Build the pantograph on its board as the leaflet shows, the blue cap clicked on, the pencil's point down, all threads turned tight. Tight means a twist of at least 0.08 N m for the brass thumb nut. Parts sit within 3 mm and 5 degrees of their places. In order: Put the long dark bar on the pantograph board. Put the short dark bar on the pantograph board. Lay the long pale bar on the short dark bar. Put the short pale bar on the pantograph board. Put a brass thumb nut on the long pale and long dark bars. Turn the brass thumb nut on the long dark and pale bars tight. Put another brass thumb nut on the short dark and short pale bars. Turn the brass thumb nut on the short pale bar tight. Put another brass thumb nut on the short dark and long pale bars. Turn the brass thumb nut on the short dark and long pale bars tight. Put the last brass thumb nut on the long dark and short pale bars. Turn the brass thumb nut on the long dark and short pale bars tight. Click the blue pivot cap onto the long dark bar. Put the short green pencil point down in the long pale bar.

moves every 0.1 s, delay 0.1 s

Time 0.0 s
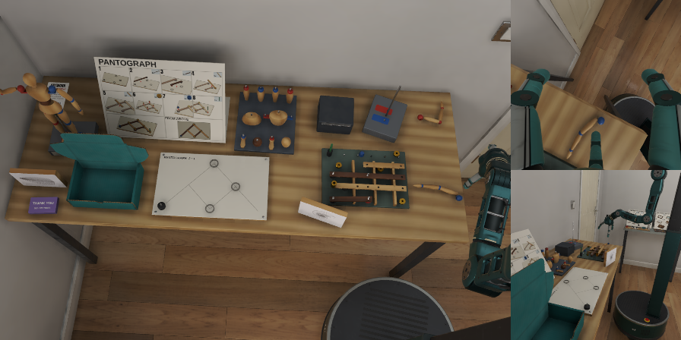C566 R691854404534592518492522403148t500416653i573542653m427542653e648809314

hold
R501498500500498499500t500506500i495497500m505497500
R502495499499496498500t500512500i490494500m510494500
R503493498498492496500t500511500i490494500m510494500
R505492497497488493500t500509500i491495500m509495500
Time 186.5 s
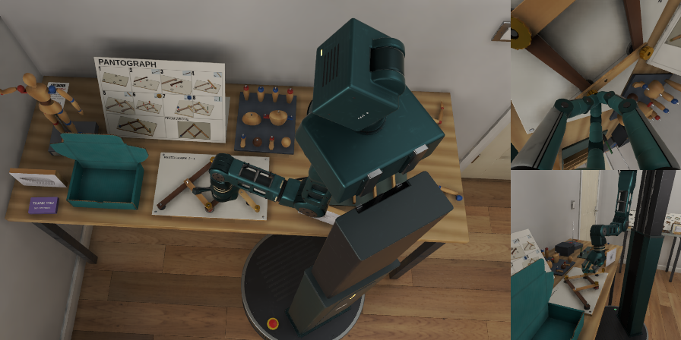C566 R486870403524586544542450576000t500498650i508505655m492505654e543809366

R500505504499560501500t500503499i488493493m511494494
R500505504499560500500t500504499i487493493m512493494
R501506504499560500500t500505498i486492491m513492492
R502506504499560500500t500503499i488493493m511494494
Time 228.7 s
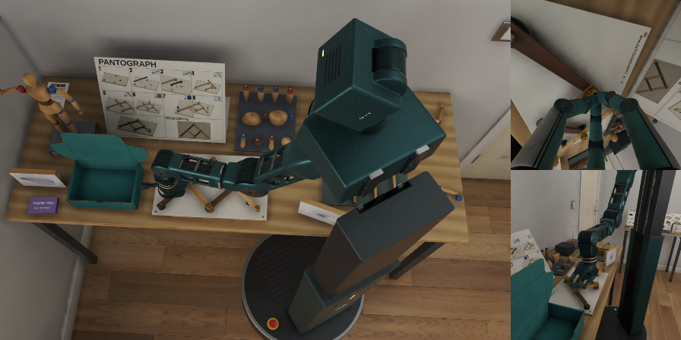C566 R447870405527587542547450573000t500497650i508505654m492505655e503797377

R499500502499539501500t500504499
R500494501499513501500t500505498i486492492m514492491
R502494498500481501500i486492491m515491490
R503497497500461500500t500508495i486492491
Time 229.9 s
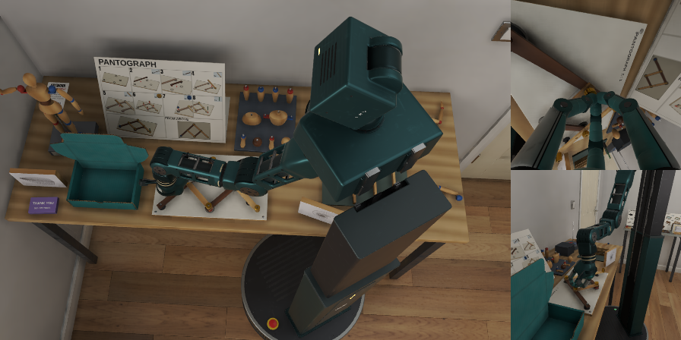C566 R447868405520587545536451579000t500495652i508504654m493504654e503798377

R505500500501444500500
R504500501500443499500t500502498m507496496
R503500502500443499500i494496496
R502500502500443499500
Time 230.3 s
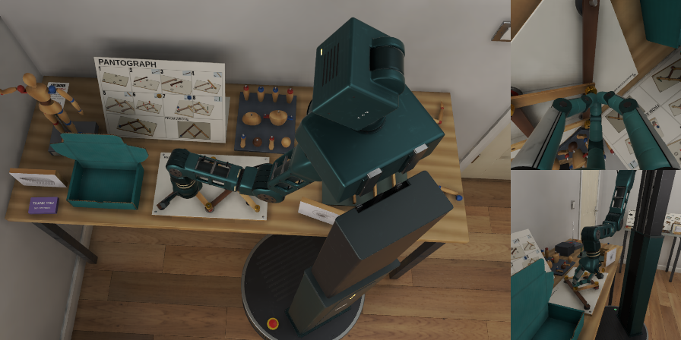C566 R448868405482587546468451581000t500494652i508504654m493504654e515803374

R502501502501444500500
R502500503501443500500
R502500503501443499500t500502499m506496496
R500500504500443499500i495497497
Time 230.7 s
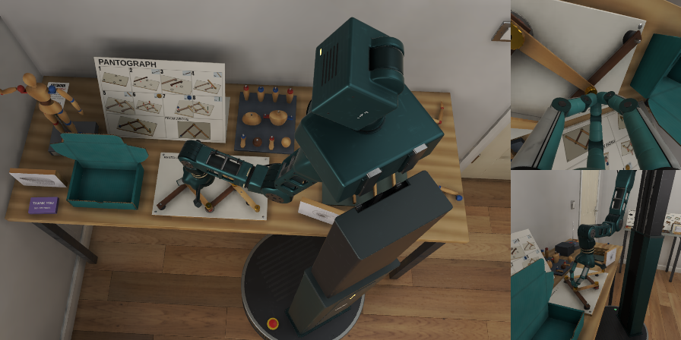C566 R448868405454587519420450533000t500494651i507504654m493504654e521805375

R499500504500443500500
R499500503501443500500
R498500502501444500500
R498500502501443499500
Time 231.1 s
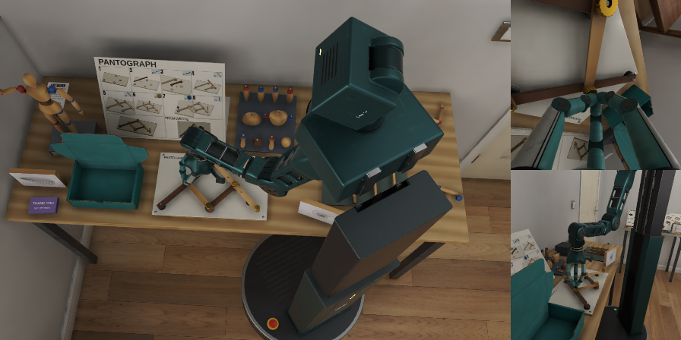C566 R448868406454587480421450465000t500494651i508504654m493504654e519804379

R498500503501443499500
R497500502501443500500t500501499m506497497
R496500501500443500500
R496500500500444500500
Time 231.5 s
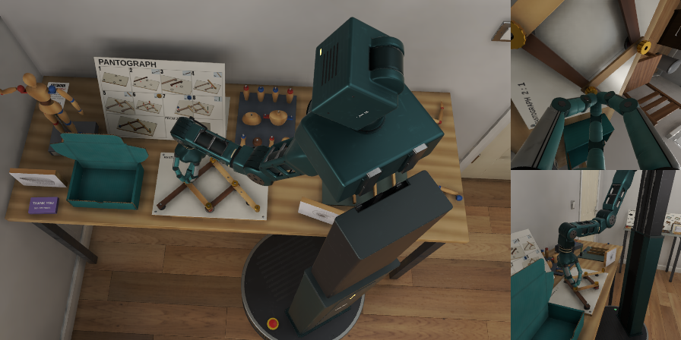C566 R447868406483587454470451418000t500493651i508504653m493504654e510799386

R497501500501447500500
R499506500501466500500
R500511500501490500500
R503510500500522501500
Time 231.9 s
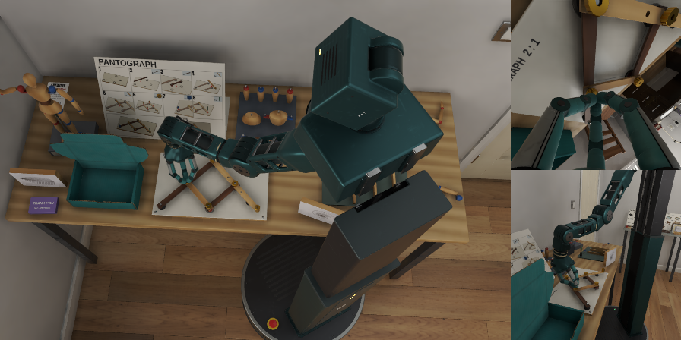C566 R447869406513587452521451416000t500494650i508504653m493504654e500793389

R505507499500548501500t500502500i493496496m508496496
R505507498500561500500t500505498i488493493m512493492
R505507497499564499500t500507497i486492492m514492491
R504507496499564499500
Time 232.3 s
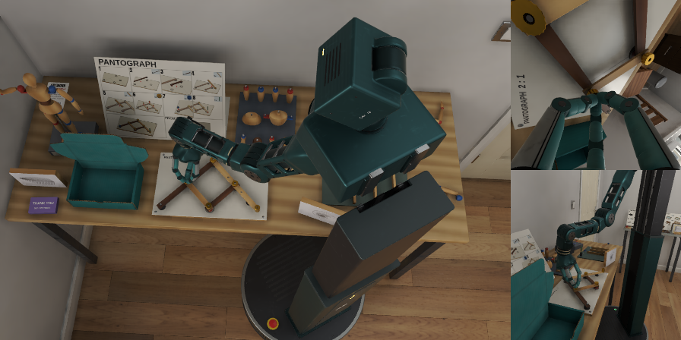C566 R447869406481587455468451419000t500495650i508505653m493504654e507797387

R503507495500564499500m514492491
R501507494500564499500
R500507495499564500500m515492491
R500507495499564500500t500508497i486492492
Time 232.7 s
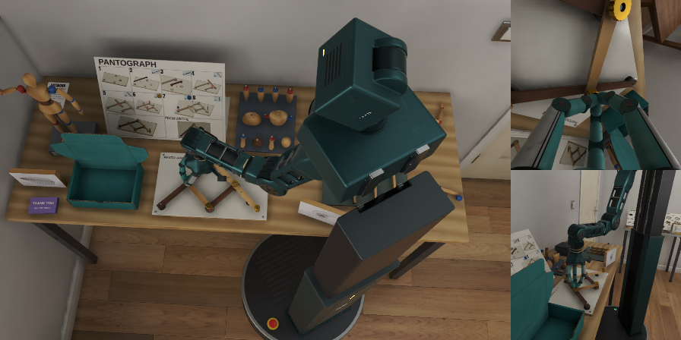C566 R448870406452587486417450474000t500495650i507504653m493504654e518803380

R499507495499564499500
R498507496498563499500t500506499i488493494m513493493
R497507496498563500500t500505499i490494495m511493494
R496507497498563500500
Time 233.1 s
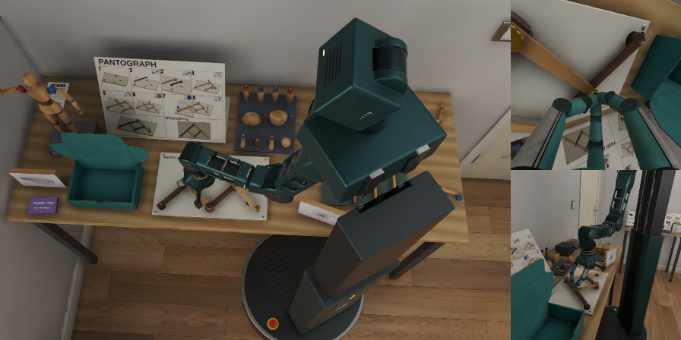C566 R448870405458586528428449548000t500496651i507504653m493504654e520805375

R495507498498564500500t500505498i488493493m513492492
R495507499498563500500t500504498i489494494m512493493
R495507500498563500500t500503499i490494495
R495506501498564500500
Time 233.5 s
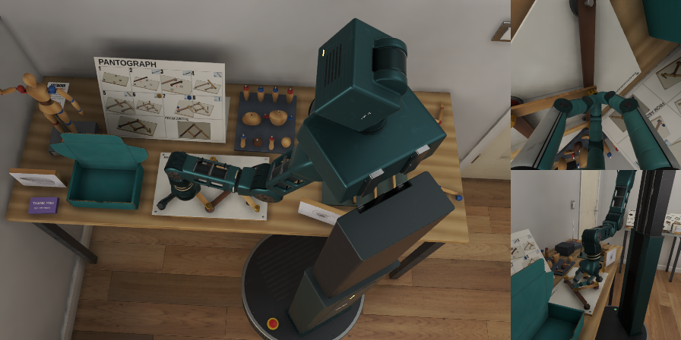C566 R447870405495586550492449586000t500497650i508505654m492504654e513802374

R496506502498563501500i489494494
R497506503499563501500
R498505503499559501500
R499499502499539501500
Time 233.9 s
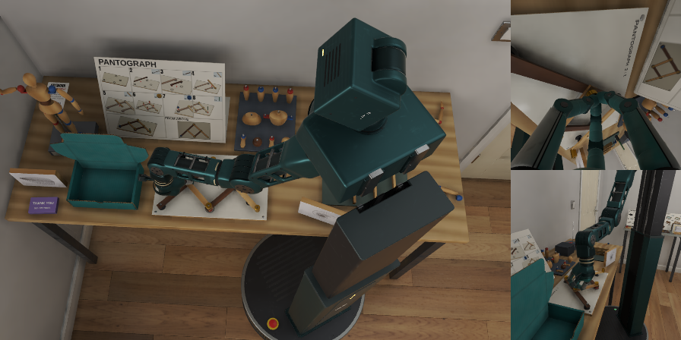C566 R446870405536586536561450561000t500497650i508505654m492505654e499795378

R500494501
R501494500t500504498
R501496499500501500500t500506497i488493493m513492492
Rt500507496i487492492m514492491
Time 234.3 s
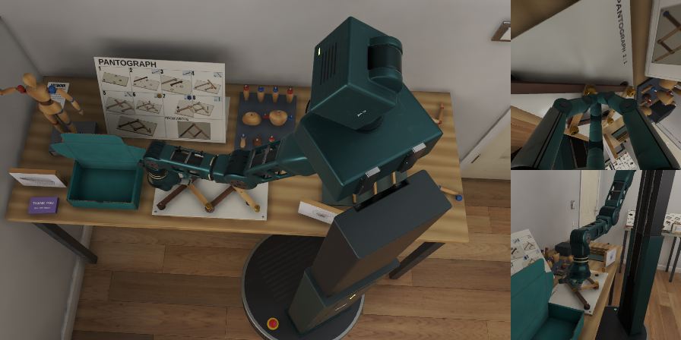C566 R446868405542587526574451545000t500495652i508504654m493504654e497793380

Rt500508496i486492491m515491491
R501501500499499501500
R501500501495494508500t500502498i492495494m509495494
R503499501490489515500t500492500i503501497m498501497
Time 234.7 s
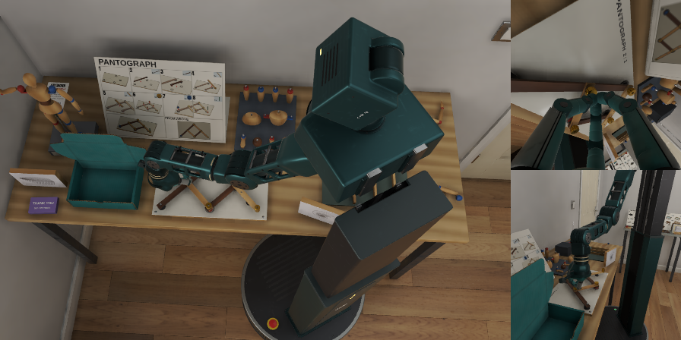C566 R446868405541588525575452546000t500495652i507504654m493504654e497793380

R505498501486486519500t500485501i510506499m490506498
R505497502485485519500i510506500m489506499
R504498503484486518500t500491501
R502500503484487516500
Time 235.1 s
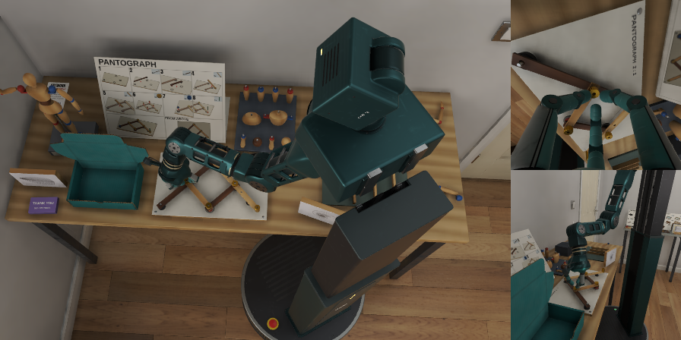C566 R447867405512598512572483567019t500481652i515509652m485509652e510800381

R500505502490491510500
R500509501
R500511500
R500510500
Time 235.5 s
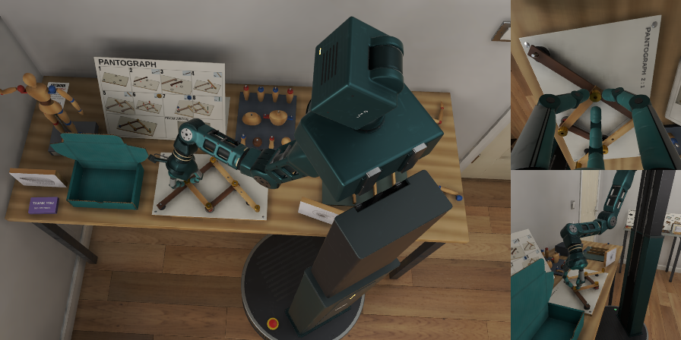C566 R447870406500600501565500576025t500479652i518510653m482510653e515801384

R500507500
R500504500
R500502500499500500500
hold
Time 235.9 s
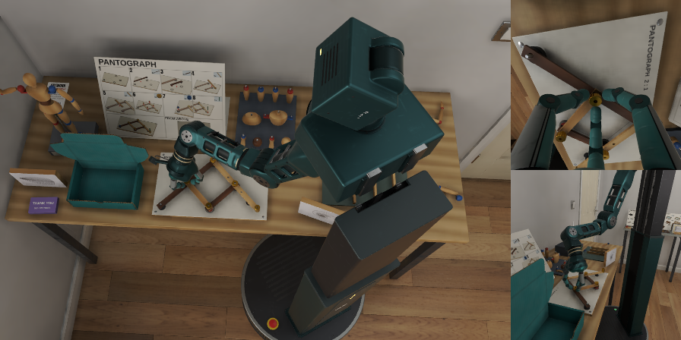C566 R447872406500600501565500576025t500479652i518510653m482511653e514801385

hold
hold
Rt500505500i495497500m505497500
hold
R500501500t500505500i495497500
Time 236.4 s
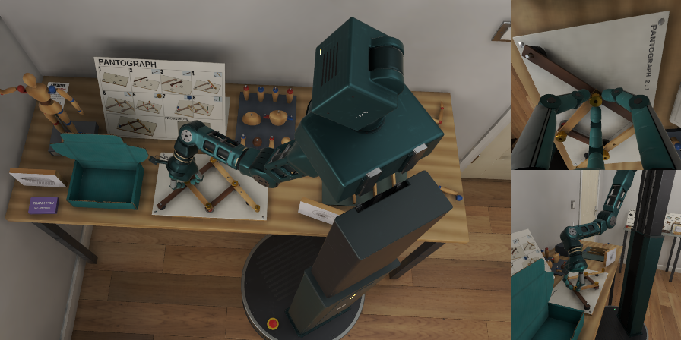C566 R447872406500600500565500576020t500482653i516509653m484509653e514801385

R500501499500502500500t500500499i499499500
R500501499500511500500t500506497i491495495m508495496
R500501500500520500500t500512494i484491490m516491491
R500501500500524500500t500517492i478487486m521488487
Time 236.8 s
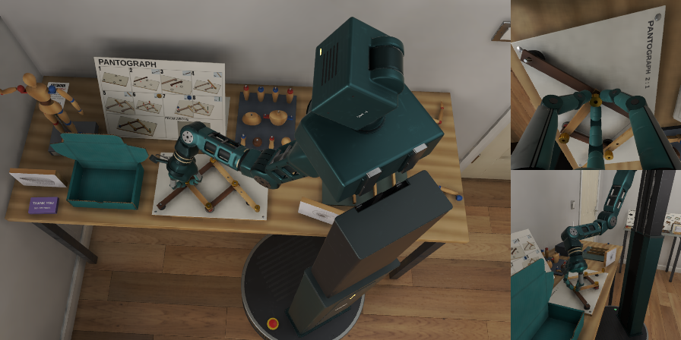C566 R447872406500600500572500569016t500484652i514508653m486508653e514801384

R500500499500525500500i480488487m520488487
R500500499500526500500t500515492
R500500500500526500500
R500500500501525501500
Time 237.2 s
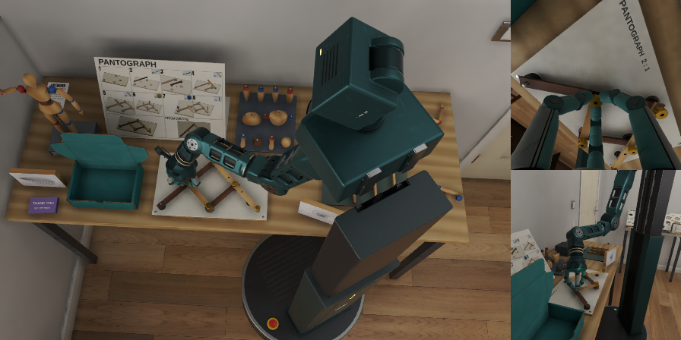C566 R447873405500600500592500539014t500485652i513507652m486508652e519804381

R500500500501525501500
R500500499500525500500t500509495i486492492m515491491
R500500500500524500500
R499499499500515500500
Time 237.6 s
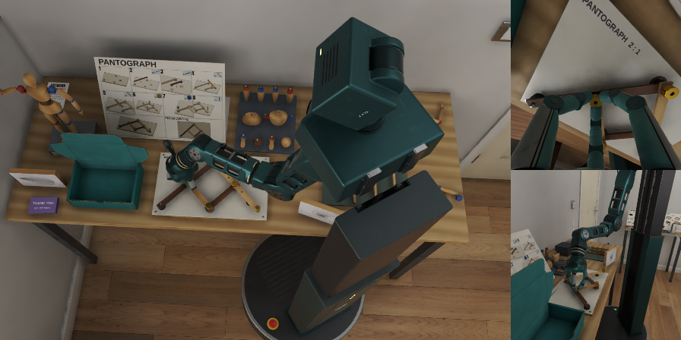C566 R447873406500600500600500504014t500485652i513508652m486508652e523805377

Rt500512494i484491490m516491490
R499500500500501500500t500512495i485492491m515491491
R499500500t500513494i483490490m517490490
Rt500515493i481489488m519489488
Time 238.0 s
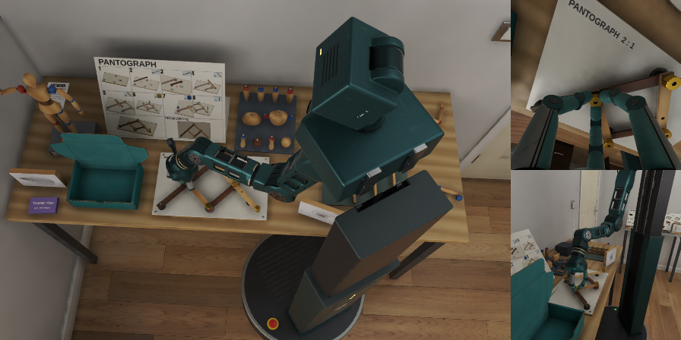C566 R447873406500600500600500495014t500484652i513508652m486508652e524806376

R499499499500502500500i480489487
R499500499500510500500i480489488
R499500500500517500500
R499500500500514501500
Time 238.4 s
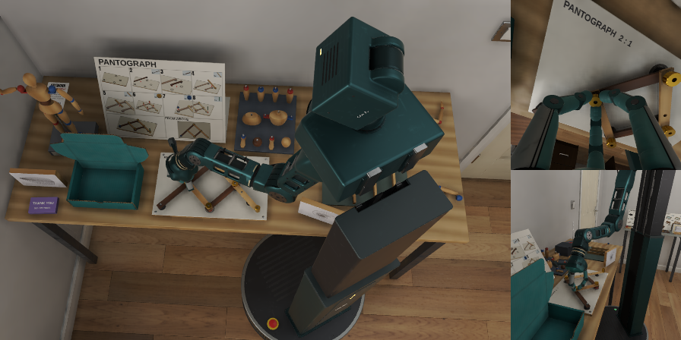C566 R447873406500600500599500486014t500485652i513508652m487508652e524806376

hold
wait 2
Rt500508497i490494495m510494495
Rt500500499i499500500m501500500
Rt500499500i501500500m499500500
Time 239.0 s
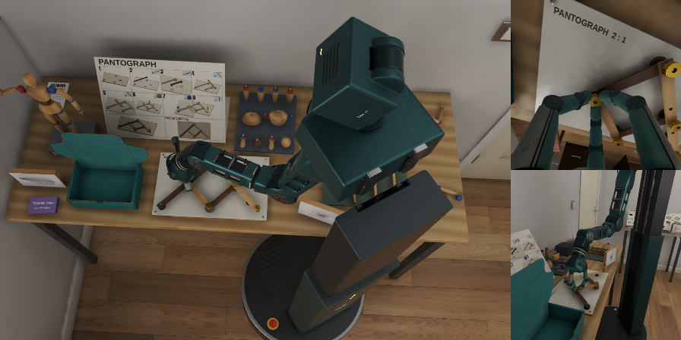C566 R447873406500600500597500478014t500484652i513508652m487508652e524806375

R499500499t500499500i501501500m499501500
Rt500498500i501501499m498501499
R500500500t500497499i501501499m498501499
Rt500498500
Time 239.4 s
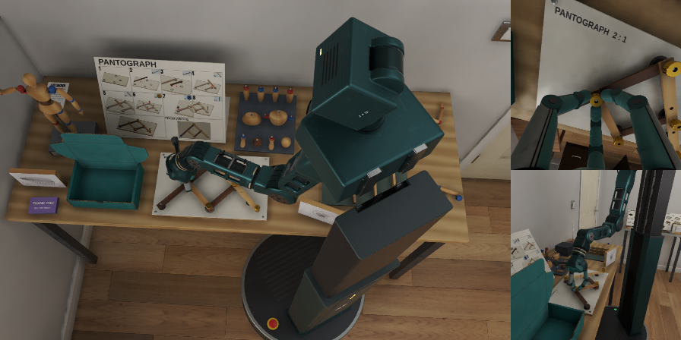C566 R447872405499600500597501477019t500482652i516509653m485509652e524806375

hold
hold
hold
R500500500500490499500
R501500500500472499500
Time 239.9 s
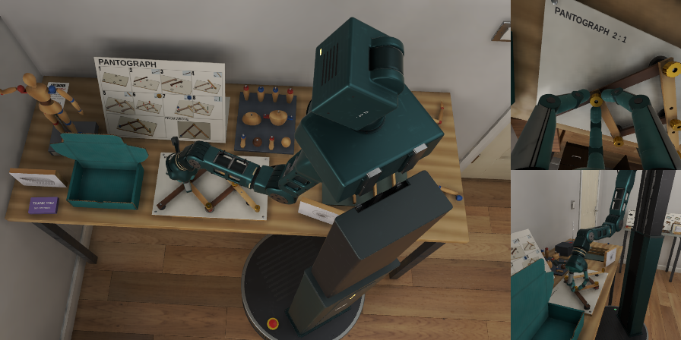C566 R447872405499600500597501477022t500480652i517510652m483510652e524806375

R500499500500458499500
R500499501500449500500i501501500
R499499501500442500500m499500501
R499500501500439500500
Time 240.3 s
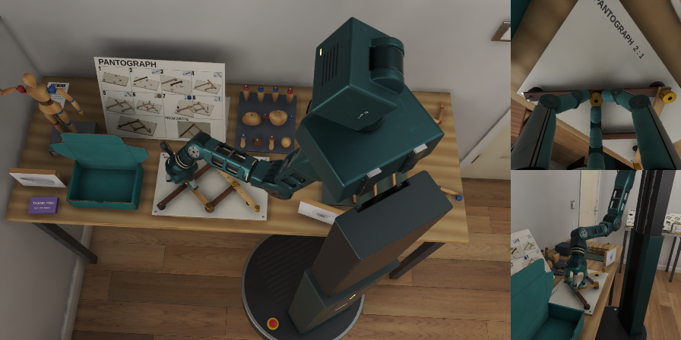C566 R447872405501600501596499529022t500480652i517510652m483510652e521805379

R499500501500438500500t500499500
R500500501499438500500
R500500500499441499500
R500499500499460499500
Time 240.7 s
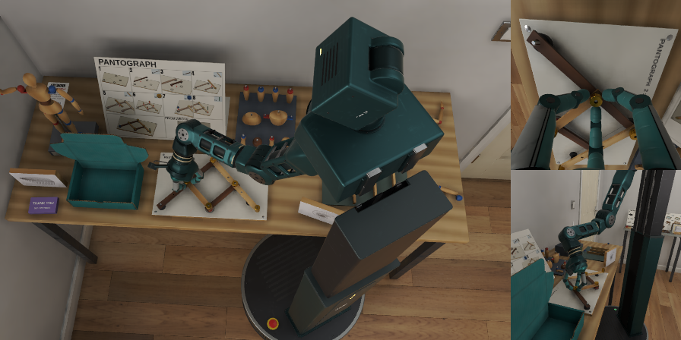C566 R447872405499600501540499592024t500479652i518510652m482510652e509798388

hold
hold
hold
hold
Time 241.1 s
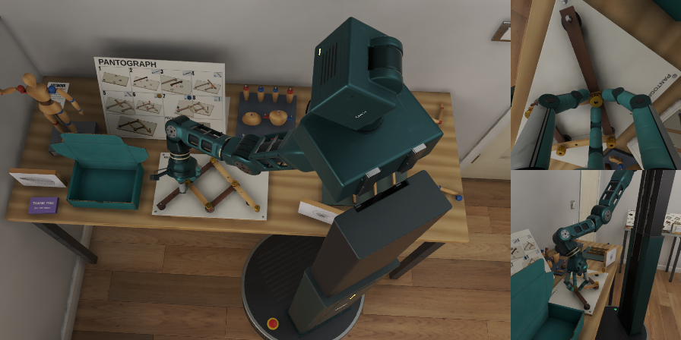C566 R447872405500600500506500600024t500479652i518510652m482510652e502793391

hold
hold
hold
R500500500501499500500t500502500i499499500m502499500
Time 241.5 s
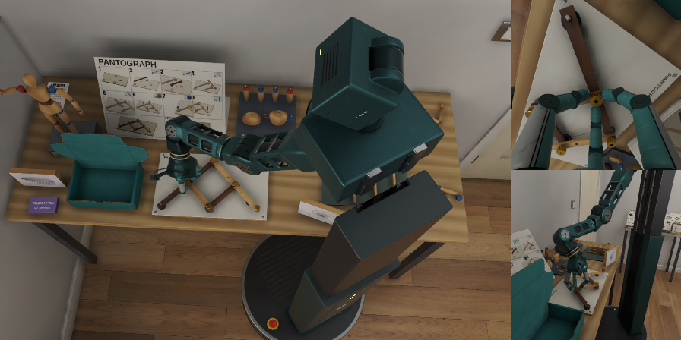C566 R447872405500600500506500600024t500479652i518510652m482510652e502793391

R500501501t500505500i496498500m504497500
hold
R500501501500502500500t500505500i496498500m505497500
R500500500500511500500t500501500i499500500m501499500
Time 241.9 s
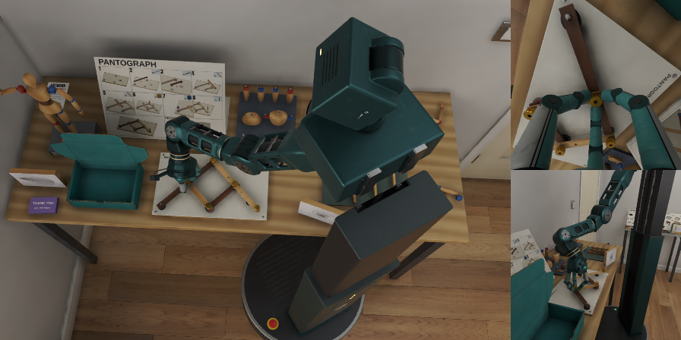C566 R447872406500600501505499600018t500483653i516509652m485509653e502793391

R500500500500521500500t500506497i492496496m508495496
R500501500500527501500t500512493i485491491m516491490
R500500500500528501500t500512494i486492492m515491491
R500500500499528501500i488493493
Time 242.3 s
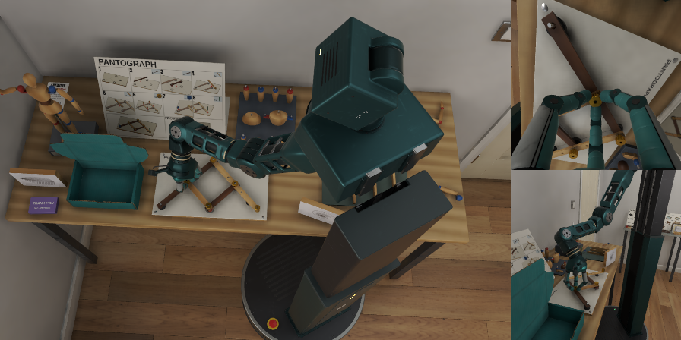C566 R447873406500600501529499596015t500483652i513508652m486508652e506796389

R499499500500528500500t500513494i487492493m515491491
R499500500500528500500t500515493i485491491m517490489
R499500500500528501500t500517492i483490490m519489488
R499500500500528501500i482489489
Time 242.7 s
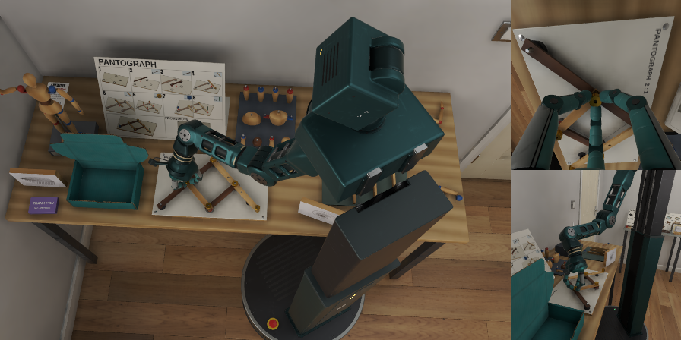C566 R447873406501600500564499577014t500484652i513508652m487507652e513800385

R500500501501528501500t500515492
R500500501501527500500t500514492i481489488
R501500500500528500500
R500500500500528500500
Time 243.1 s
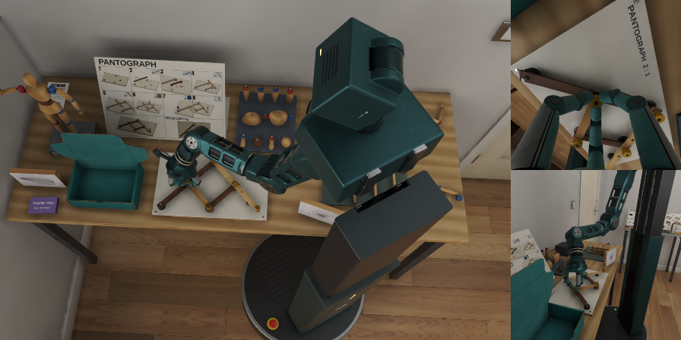C566 R447873406500600501588500547014t500486651i513507651m485509652e519804381

R500500499500528501500
R500500499500528501500i484491491m521487487
R499500500500526501500
R499500500500517500500
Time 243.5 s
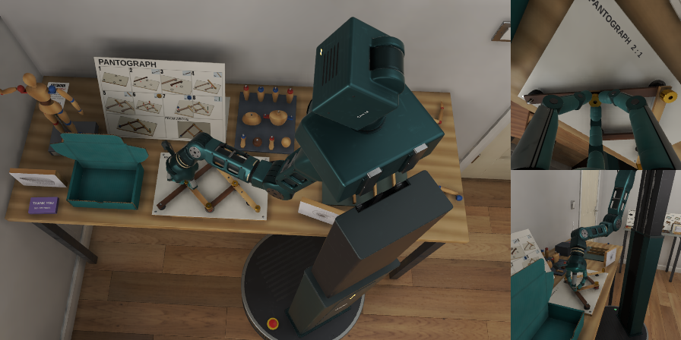C566 R447872406500600500599500510014t500484652i513507651m486508652e523805377

Ri481490489
R500500501500502500500
hold
R500500500500502500500
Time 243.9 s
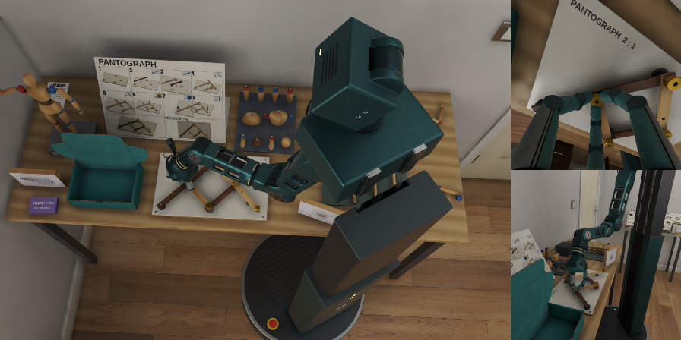C566 R447872405500600500600500495014t500485651i514508652m487508652e524806376

R500500500500510500500
R500500501500517500500
R500500501500515500500
Rt500513493i481490487
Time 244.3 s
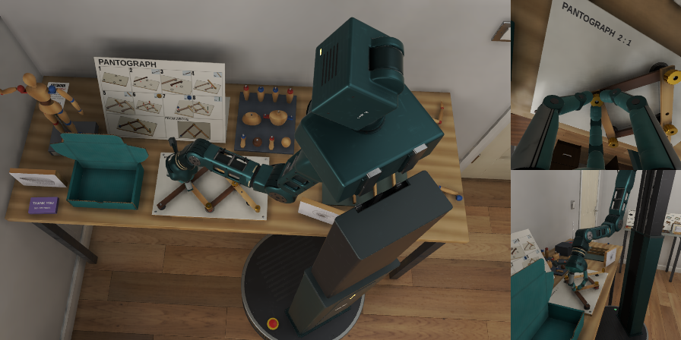C566 R447872406500600500599500483014t500486651i514508652m486508652e524806375

Ri482490488
hold
Rt500509496i487493493m516490491
Rt500503499i495498498m506497498
Rt500499500i501500500m499500500
Rt500499500
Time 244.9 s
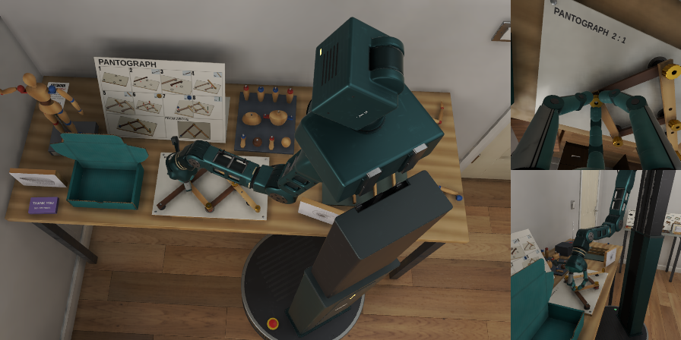C566 R447872406500600500597500478015t500486651i513508652m485509653e524806375

Rt500498500i501501500m499501500
Rt500498500i502501500
Rm499501499
Ri501501499
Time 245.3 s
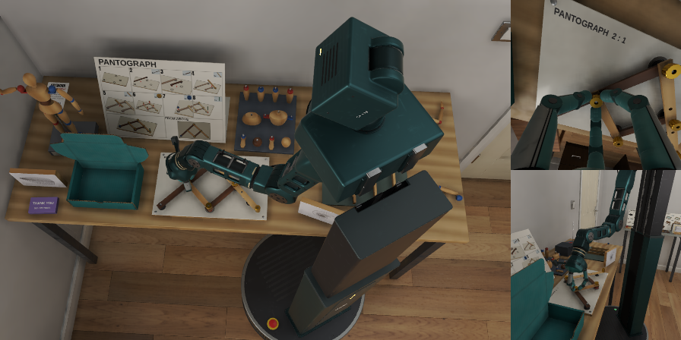C566 R447872406500600500597500477020t500483651i516509652m483510653e524806375

R500499500
R500493500t500498500i501501500
R503486500i502501501
R515484503500500501500t500498501
R529486506500501502500t500498501
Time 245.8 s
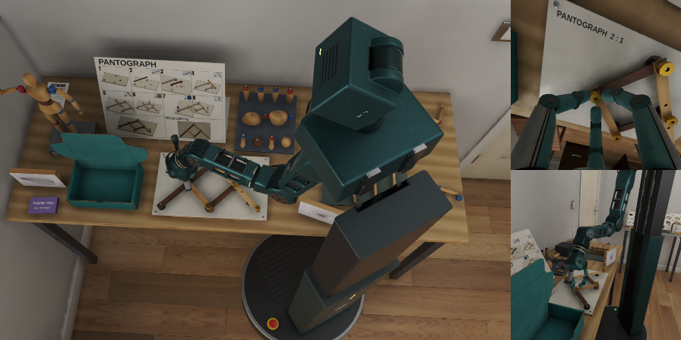C566 R448869406500600500597500477023t500481652i517510652m482510652e525806375

R542488509499499505500
R550490511498497508500
R556493512497495510500
R558494512497494512500
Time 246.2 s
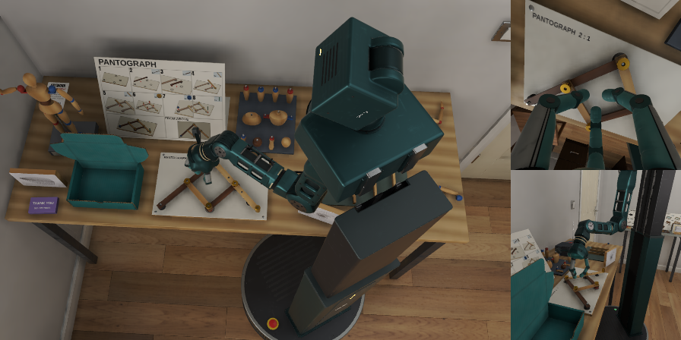C566 R465864410491600498598508479024t500479652i517510652m482510652e539809370

R560495512499493513500
R561496512500493513500
R563497512501494511500
R566497511503496509500
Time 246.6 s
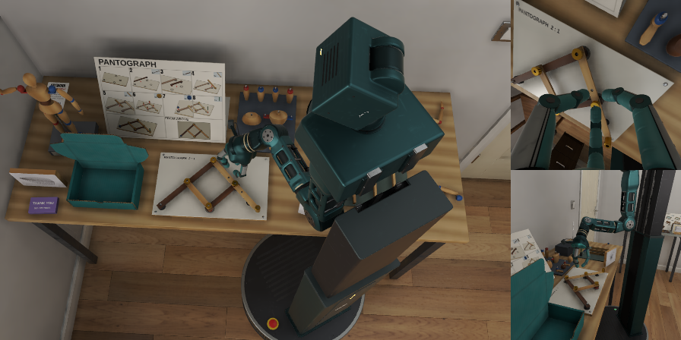C566 R489862414473596495596526488024t500479652i517510652m482510652e549808357

R568498510504499505500
R569499508504502501500
R570500505504506497500
R570501503504510493500
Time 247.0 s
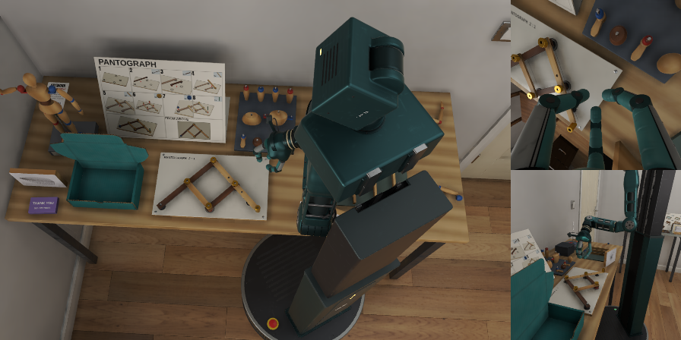C566 R516860418465594500593535490024t500479652i517510652m482510652e543808351

R570501500505513490500
R570501499505515489500
R570503498504517488500
R569504499502519488500
